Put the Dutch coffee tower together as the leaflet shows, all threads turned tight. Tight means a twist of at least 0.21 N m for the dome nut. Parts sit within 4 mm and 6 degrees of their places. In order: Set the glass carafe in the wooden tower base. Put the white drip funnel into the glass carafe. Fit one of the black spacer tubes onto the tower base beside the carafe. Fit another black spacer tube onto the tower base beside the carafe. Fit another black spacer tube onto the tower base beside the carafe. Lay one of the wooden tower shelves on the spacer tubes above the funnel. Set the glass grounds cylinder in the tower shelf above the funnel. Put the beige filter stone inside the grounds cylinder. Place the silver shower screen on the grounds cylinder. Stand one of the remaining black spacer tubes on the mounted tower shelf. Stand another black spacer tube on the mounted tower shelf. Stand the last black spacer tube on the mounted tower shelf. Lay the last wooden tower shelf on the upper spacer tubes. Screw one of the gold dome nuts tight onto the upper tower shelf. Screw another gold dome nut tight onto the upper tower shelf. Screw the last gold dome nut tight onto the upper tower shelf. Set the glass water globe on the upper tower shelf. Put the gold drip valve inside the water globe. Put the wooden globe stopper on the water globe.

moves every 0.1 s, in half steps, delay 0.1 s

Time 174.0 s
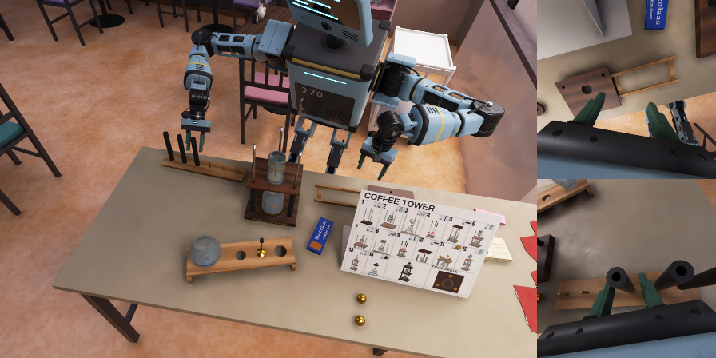C547 R433724484492577436401500512042e436659594 L605705444499600499422499562072e682644452

hold
R500500500
R502500500500500500470
hold
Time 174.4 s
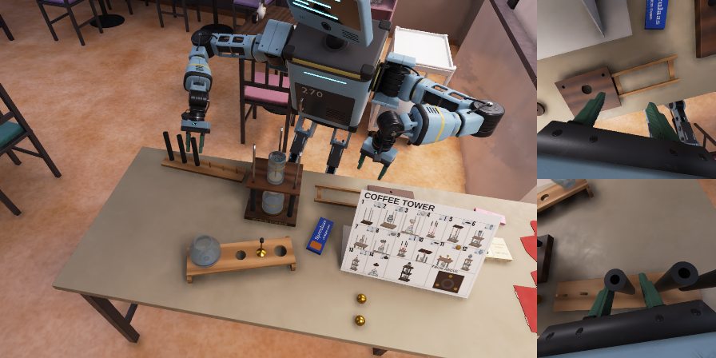C547 R433724484492577436401500512042e436659593 L605705444499600499422499562072e682644452

R500500500
hold
hold
R500494500
R500486500
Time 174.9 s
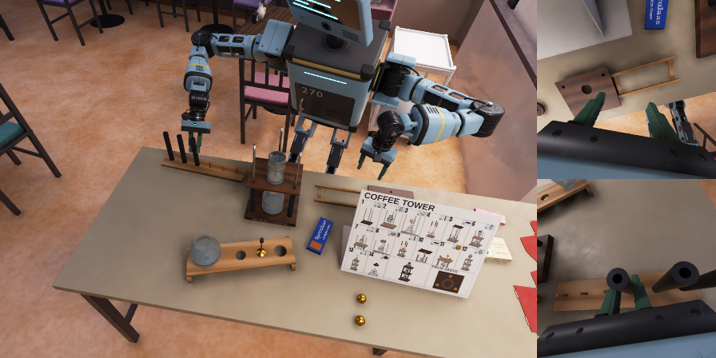C547 R433724484492577436401500512020e436659593 L605705444499600499422499562072e682644452

R500474500498500500490
R500464500
R498460500
R500462500
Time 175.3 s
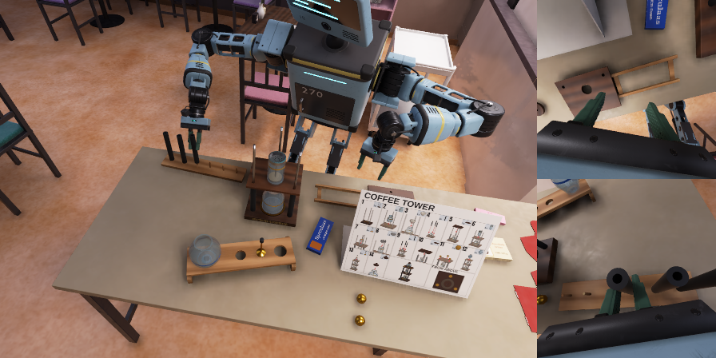C547 R433719484492576436401500512020e436658594 L605705444499600499422499562072e682644452

R500470500
R500482500
R500492500
hold
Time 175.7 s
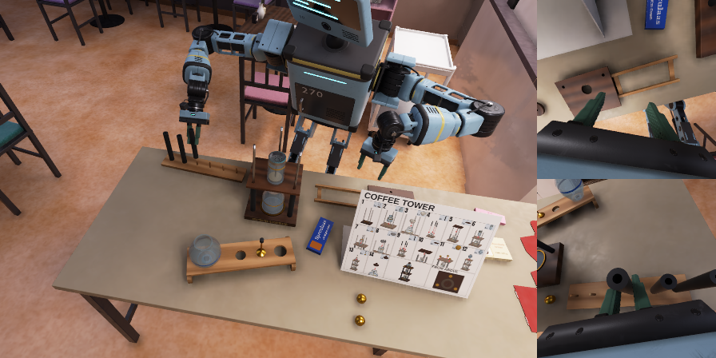C547 R433712484492576436401500512020e437656595 L605705444499600499422499562072e682644452

hold
R510488494500498502500
R522474488
R540452476500494500500
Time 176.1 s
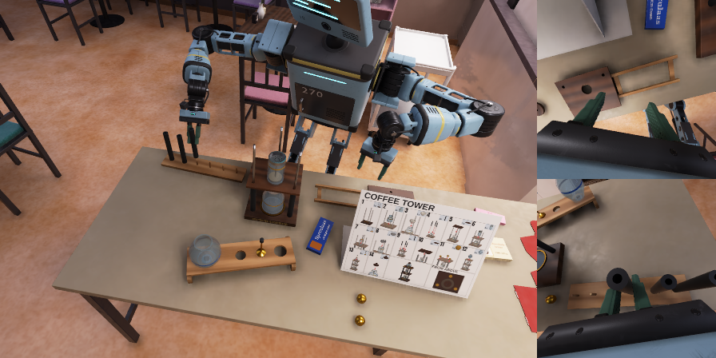C547 R434711484492576436401500512020e436656595 L605705444499600499422499562072e682644452

R556434468502490500500
R566426464502490500500
R568422462500490500500e488504452
R568422462500490500500
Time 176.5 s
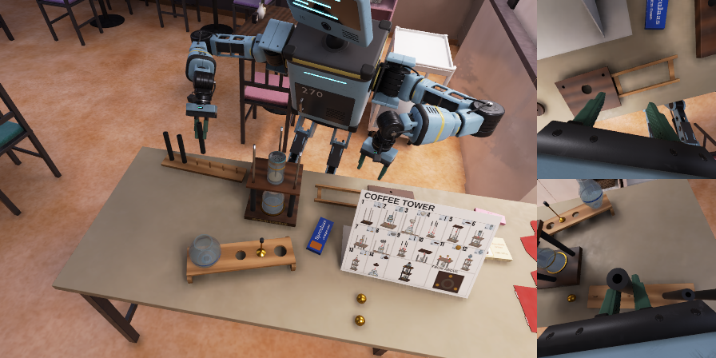C547 R445698477496577436400500506020e435658589 L605705444499600499422500562072e682644452

R566420462500490500500
R568422462500488500500
R566422462500488500500
R566422462500490500500
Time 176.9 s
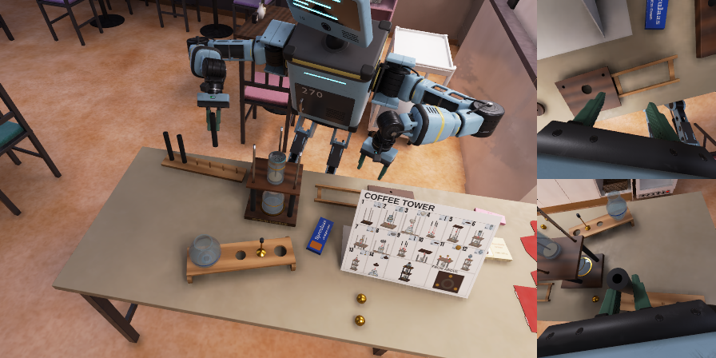C547 R460680469501577436400500498020e433658574 L605705444499600499422500562072e682644452

R568422462500490500500
R568420462498490500500
R568420462498490500500
R566422462500490500500
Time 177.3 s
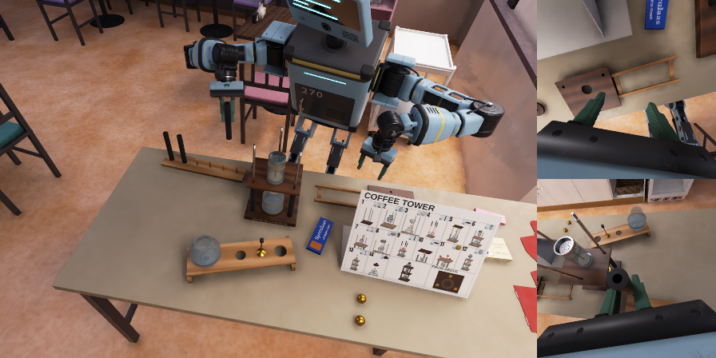C547 R475663461506577436401500490020e434655554 L605705444499600499422500562072e682644452

R566422462500488498500
R568422462498488500500e534450424
R570424464498488500500
R572434468500484500500
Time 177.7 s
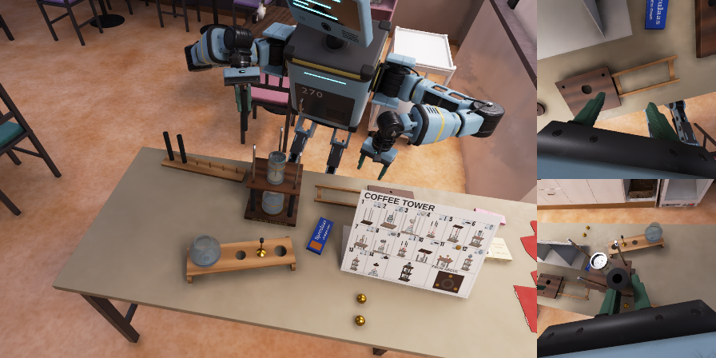C547 R490645452512577437402500481020e441646535 L605705444499600499422500562072e682644452

R578450474500480500500
R588474485498482500500
R594496495498484500500
R574504498500488500500
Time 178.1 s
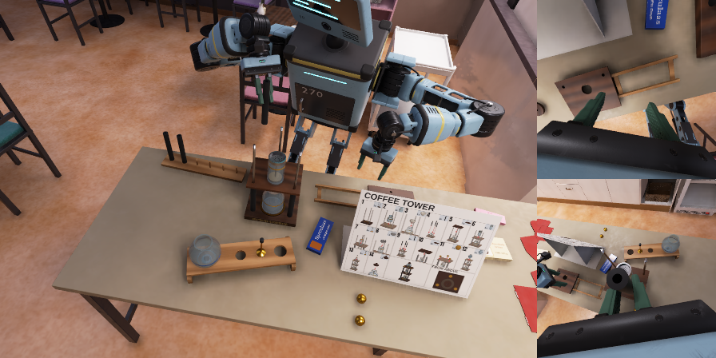C547 R508634447520577439405500469020e450638521 L605705444499600499422500562072e682644452

R548504500
R522504500500498498500
hold
hold
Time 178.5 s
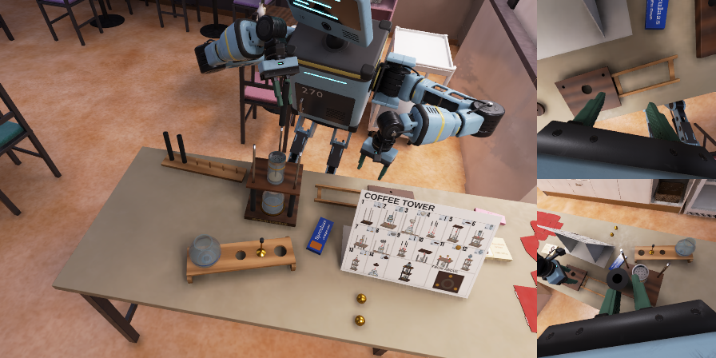C547 R520635446523577440407500463020e455637516 L605705444499600499422499562072e682644452

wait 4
R500500500
R500502500
R500504500
R500506500
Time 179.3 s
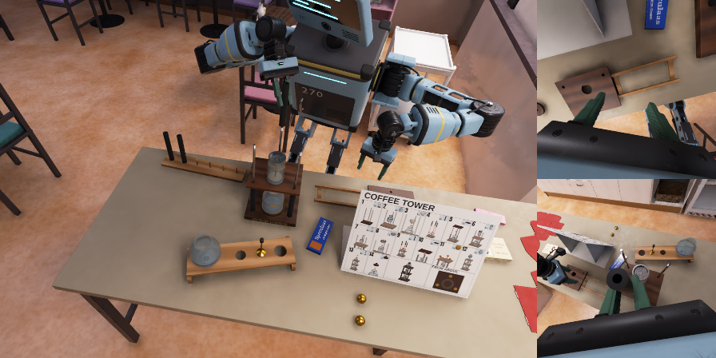C547 R520635446524577440407500463020e455637516 L605705444499600499422499562072e682644452

R500508500
R500510500
R500510500
R500510500
